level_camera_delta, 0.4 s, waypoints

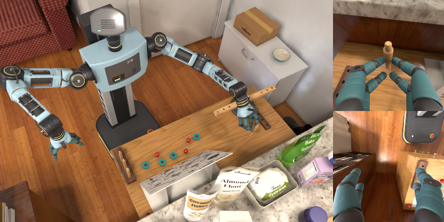R -443 1156 533, 0 100 0, 83 0 56, 112, tips 19 -66 131, 19 66 131, -19 66 131, -19 -66 131. L 462 1214 682, 40 71 -58, -82 -1 -58, 12, tips 18 13 131, 19 -15 131, -19 -12 130, -19 10 130. Base. Camera 2087, 2 84 54, 100 -2 0

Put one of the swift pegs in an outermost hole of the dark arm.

R500500500500500500500 L587508550501466499488t500496499i500507498m500503499r500497499 B500500500
